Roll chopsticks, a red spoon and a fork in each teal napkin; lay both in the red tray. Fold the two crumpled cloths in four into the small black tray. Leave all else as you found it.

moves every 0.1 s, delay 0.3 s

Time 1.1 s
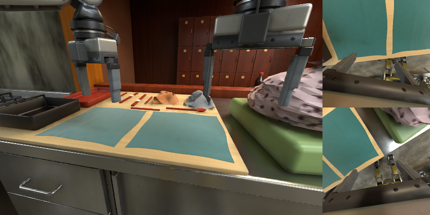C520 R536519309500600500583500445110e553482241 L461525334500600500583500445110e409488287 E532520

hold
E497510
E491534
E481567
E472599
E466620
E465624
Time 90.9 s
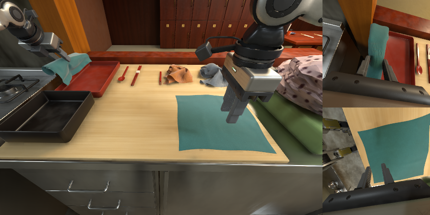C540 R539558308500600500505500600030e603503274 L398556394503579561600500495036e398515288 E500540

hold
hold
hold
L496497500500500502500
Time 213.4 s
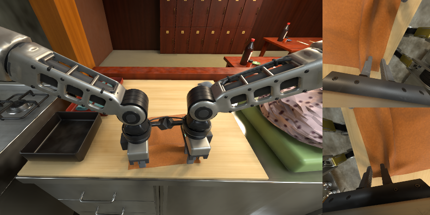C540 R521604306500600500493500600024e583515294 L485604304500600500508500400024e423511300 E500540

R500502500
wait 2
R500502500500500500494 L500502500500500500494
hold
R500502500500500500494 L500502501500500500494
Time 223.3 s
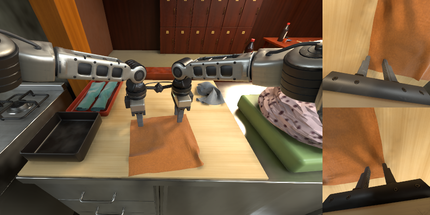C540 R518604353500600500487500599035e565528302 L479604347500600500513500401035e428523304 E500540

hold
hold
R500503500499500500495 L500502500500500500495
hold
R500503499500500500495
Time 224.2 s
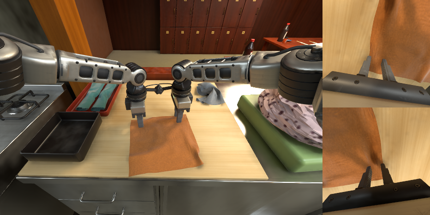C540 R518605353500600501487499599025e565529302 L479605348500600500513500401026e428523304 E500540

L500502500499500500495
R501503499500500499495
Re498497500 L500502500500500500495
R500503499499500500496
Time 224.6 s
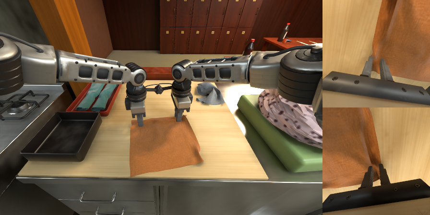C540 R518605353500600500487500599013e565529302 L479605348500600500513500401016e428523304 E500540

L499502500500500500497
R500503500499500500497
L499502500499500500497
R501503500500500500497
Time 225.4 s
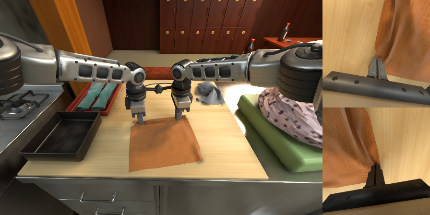C540 R518605353499600500487500599002e564528302 L479605348501600501513501401002e428523304 E500540

hold
hold
hold
hold
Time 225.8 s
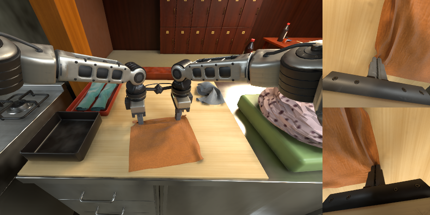C540 R518605353500600500487500599002e564528302 L479605348500600500513500401002e428523304 E500540

R501498498500500501500 L499498498501500499500
R502492496501500503500 L500492496502500498500
R503484493502500504500 L500484493503500497500
R503480490504500504500 L500480490505500498500
R503479487506500503500 L501480487506500499500e488478492
R504481485507500501500 L501481484507500500500e491475491
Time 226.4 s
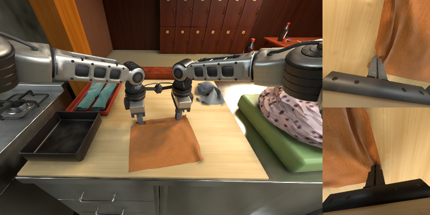C540 R518602351496600502487498599002e569525301 L479601346503600503513502401002e424521302 E500540

R505484481508500501500 L502483481508500501500
R505486478508500501500 L502486478509500502500
R505489477508500501500e519480487 L503490476509500502500
R506493476509500501500 L503493476508500502500
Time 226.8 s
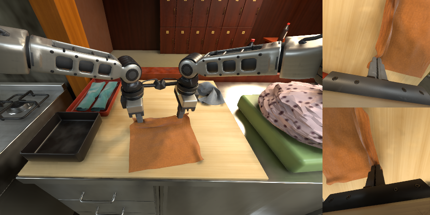C540 R519594345493599512487487598002e578517297 L480594339504599514513513402002e420511299 E500540

R506496475509500501500 L503496476508499502500
R506498475508501500500 L503499475508499502500
R505503475508501500500 L503503475508500502500
R505507476508500501500 L503507476508500502500
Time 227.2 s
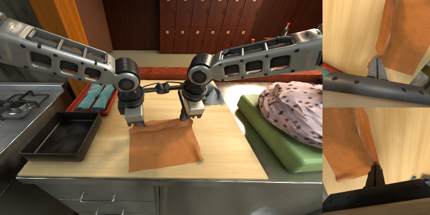C540 R520591336491597524487475596002e586511291 L481590331503597525513525404002e419504295 E500540

R505510477508500501500 L503510477508500501500e514493501
R505511478508500501500 L503512478508500501500e517497504
R504513479508500501500 L502513479507500502500
R504514481507501501500 L502514480507500502500
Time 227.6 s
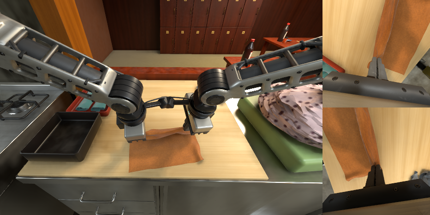C540 R522593324490593536488462592002e590509289 L483593319501592538512538408002e423501295 E500540

R503512484505501501500e500508502 L502512484506500501500
R503509488504500500500 L501510488505500501500
R502507491504500500500 L500508491503500501500
R502506493503500500500 L501506494502500500500
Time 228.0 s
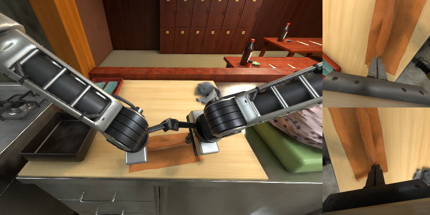C540 R523598316488588546489453588002e591513289 L484598311499588548511548413002e430503298 E500540

R502505496502500500500 L500504496502499500500
L500503497
R501501499
L499500500500500501500
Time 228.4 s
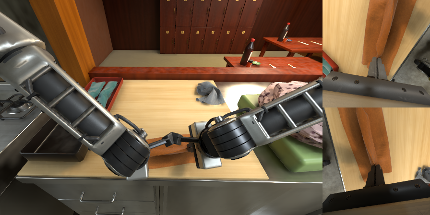C540 R523601313487586549488449585002e592516290 L484600308499586551512551415002e434505300 E500540

hold
hold
hold
R501500501501501500512 L500500500500500500512
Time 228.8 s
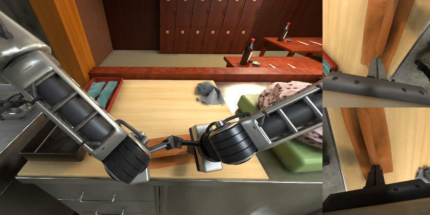C540 R523601312487586550488449585002e592516290 L484601308499586552512551415002e435506300 E500540

hold
R500500500500500500500
hold
hold
hold
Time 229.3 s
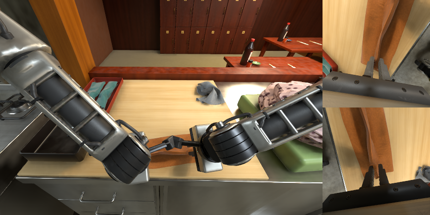C540 R524601313488586550489448585014e592516290 L484601307499586552512551415014e435506300 E500540

R500497497498500499516 L500496498498500500516
R501493494495500499500 L501493494495500499500
R501488491492500499500 L501489490492500499500
R502486489490500498500 L501487488490500499500
R502485488489500498500 L502485489489500498500
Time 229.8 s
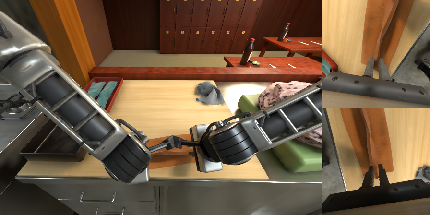C540 R524600312489587548489451586030e592514289 L484600307499587550512550414029e433504299 E500540

R501485489487500498500 L502485490487500498500
R501485491486500498500 L501485491486500498500e482490491
R501485492485500498500 L501485492485500498500
R504486495487501498500 L499485496487499497500
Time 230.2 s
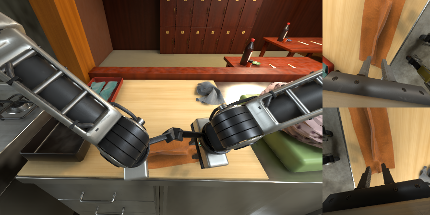C540 R524593307491594532488467594030e593507286 L485593302501594534513533407030e426500296 E500540

R508486499489501498500 L495485501490498497500
R516486501490502499500 L486486508493496497500
R524486502491504499500 L478486513494494497500
R528487503492505499500e520500482 L473487515494493497500
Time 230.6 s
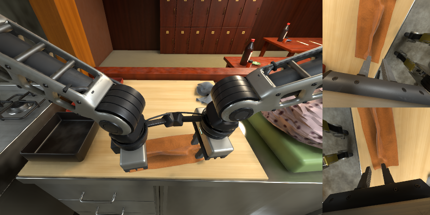C540 R526588304493599516488484598030e595504283 L484588300504598517514516402030e418499292 E500540

R528488504494505499500e518500483 L473489516495492497500
R523491503495504499500e515502487 L477492513497493497500
R517495502e510502491 L484494509499495498500
R509498501499501499500 L492497504
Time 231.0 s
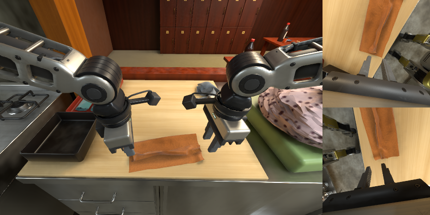C540 R537581306494600502494497600030e603505276 L474581306508599507525505403030e404502286 E500540

L498499502
L500500501
hold
R499501501500500500520 L501501500500500500520
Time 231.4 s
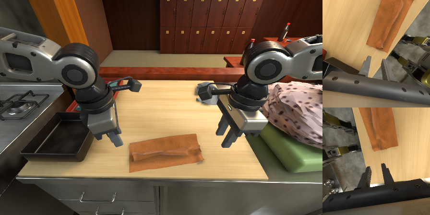C540 R542580306495600500496500600030e606505273 L469580309509599507529504404030e399503284 E500540

R492505503500499501500 L507505500499502500500
R483510506500498502500 L514510501499504500500
R473517510499496502500 L522516501499506500500
R466522513499495503500 L527522501498508499500e527507521
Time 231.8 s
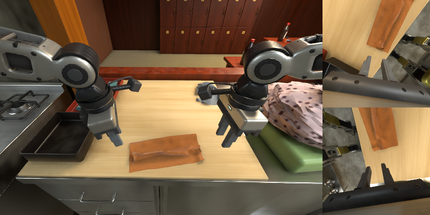C540 R541580306495600500496500600050e605505274 L470580309509599506529504404050e400503285 E500540

R465525513500495503500 L528525501498509499500
R470525511500496502500 L524525501499507500500
R481523507500497502500e482509515 L515523500499504500500
R492521503 L507521500500502499500
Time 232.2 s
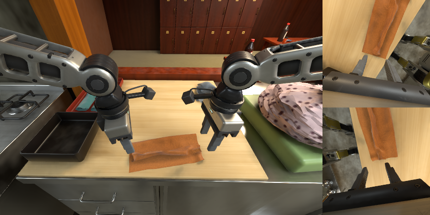C540 R529588311492600498490501600050e594509286 L480588309510599503519501402050e411506293 E500540

R498520501 L502520500
R500519500 L500519500
R501515500 L500516500
R500510500 L500511500
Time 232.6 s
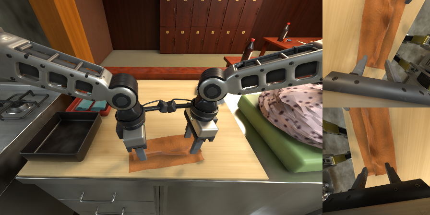C540 R522599314489599498487501599050e589513291 L485598309511599502513500401050e416511297 E500540

R500505500
hold
L500500500
hold
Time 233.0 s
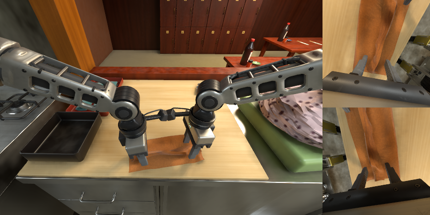C540 R522603314489599498487501599050e588516292 L485603309511599502513500401050e417514298 E500540

R500500500500500500497 L500500500499500500497
R500500500500500500497 L500500500499500500497
R500500500500500500497 L500500500500500500497
L500500500501500500497
R500500500500500500497 L500500500500500500497
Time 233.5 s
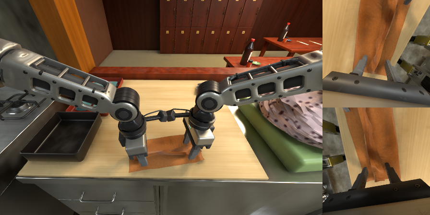C540 R522603314489599498487500599047e588516292 L485603309511599501513500401047e417514298 E500540

L500500500500500500497
R500500500500500500497 L500500500500500500497e502496500
L500500500500500500497
R500500500500500500497 L500500500500500500497
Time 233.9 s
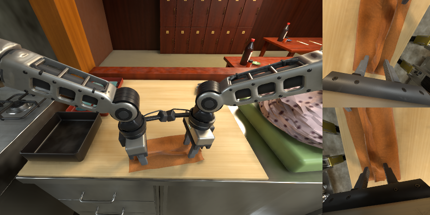C540 R522603314489599498487500599041e588516292 L485603309511599501513500401041e417514298 E500540

L500500500500500500497
R500500500500500500497 L500500500500500500497
L500500500500500500497
R500500500500500500497 L500500500500500500497
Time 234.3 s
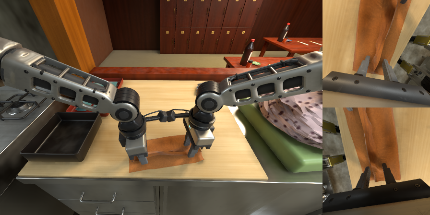C540 R522604314489599498487500599035e588516292 L485604309511599501513500401035e417513298 E500540

L500500500500500500497
R500500500500500500497 L500500500500500500497
L500500500500500500497
R500500500500500500497 L500500500500500500497
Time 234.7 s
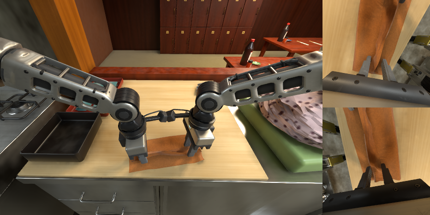C540 R522604314489599498487500599029e588516292 L485604309511599501513500401029e417514298 E500540

L500500500500500500497
R500500500500500500497 L500500500500500500497
L500500500500500500497
R500500500500500500497 L500500500500500500497
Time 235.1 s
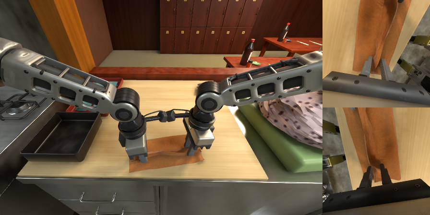C540 R522604314489599498487500599023e588516292 L485604309511599501513500401023e417514298 E500540

L500500500500500500497
R500500500500500500497 L500500500500500500497
L500500500500500500497
R500500500500500500497 L500500500500500500497
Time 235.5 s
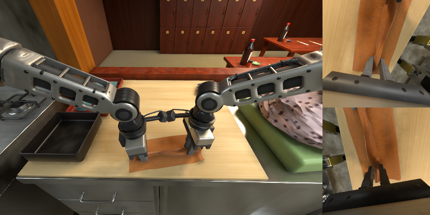C540 R522604314489599498487501599017e588516292 L485604309511599501513500401017e417514298 E500540

L500499500500500500497
R500500500500500500497 L500499500500500500497
L500500500500500500497
R500500500500500500497
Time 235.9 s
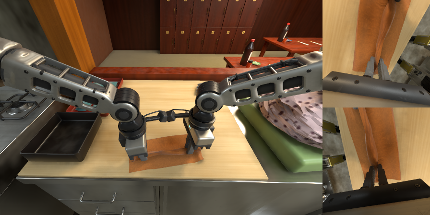C540 R522604314489599498487501599011e588516292 L485604309511599501513500401011e417513298 E500540

L500500500500500500497
hold
hold
hold
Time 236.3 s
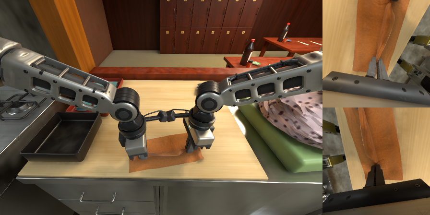C540 R522604314489599498487501599002e588516292 L485604309511599501513500401002e417513298 E500540

R500500500500500500506
L500500500500500500506
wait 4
R500497501 L500497502
R499493503 L500493503
R499489505 L499489505
R499487507 L499487507
R499488509 L498488509
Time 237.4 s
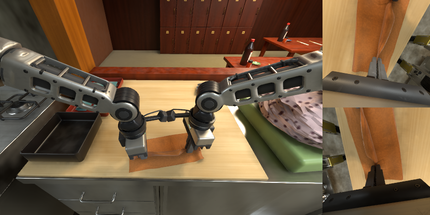C540 R522603314489599498487500599002e588515292 L485603309511599501513500401002e417513298 E500540

R498489511 L498490511
R498491514 L498491514
R498494516 L498493516
R497498518e491500504 L497497518
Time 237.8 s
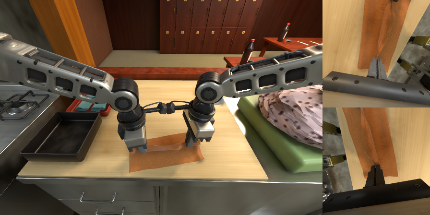C540 R522598317489599498487501599002e588514292 L485598313511599501513500401002e415512297 E500540

R497500518 L497501518
R497502515 L498503515
R498505510 L499505510
R500509503 L500508502e504501502
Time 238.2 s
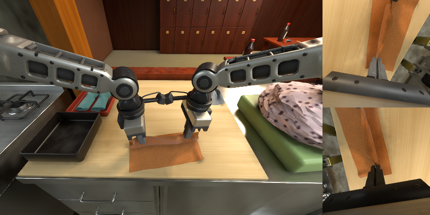C540 R521595324489599498487501599002e585514293 L484595320511599501513500401002e415513297 E500540

R501511496 L500510496
R501510491 L501510492
R501508490 L501509490
R502507489 L502508488
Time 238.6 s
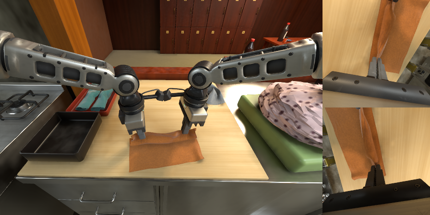C540 R521599327490599498487501599002e584516294 L483598322511599501513500401002e416514298 E500540

R502506488 L502506488
R502505490 L502505490
R502503493 L501503493
R501502496 L500502496
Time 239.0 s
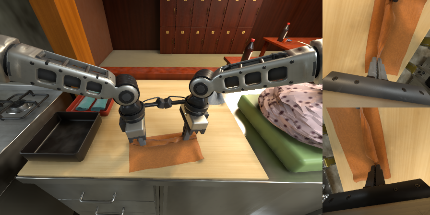C540 R521602322489599498487500599002e585517294 L484602318511599501513500401002e416515298 E500540

hold
hold
L500500500
R500499500 L500499500
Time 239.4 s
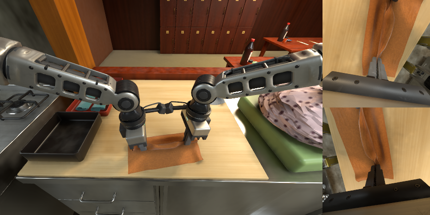C540 R521603320489599498487500599002e586517293 L484603316511599501513500401002e416515298 E500540

R500494501 L500494501
R499488503 L500488502
R499481505e499488497 L499481504
R499476506 L499476506
R499475507 L499475508e498487495
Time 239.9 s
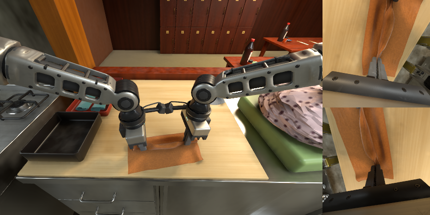C540 R521601321489599498487501599002e586516293 L484601316511599501513500401002e416514298 E500540

R499476509501501500500 L499475510501501501500
R498476511502501500500 L498476512502501501500
R498476512503502500500 L497476514503501500500
R497476513504502500500 L497477515504502500500
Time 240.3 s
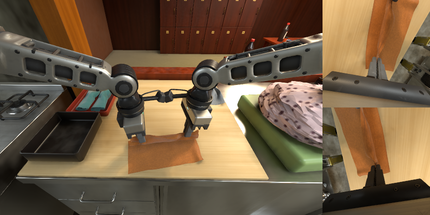C540 R521590324489599499487500599002e586511292 L484590319510599502513501401002e415509296 E500540

R498478514504502500500 L497478516504502501500
R498479515504502501500 L498479518504502501500
R498479515504502501500e496490497 L498479519504503501500e502492497
R497480516504503501500 L497479519504503500500e502492497
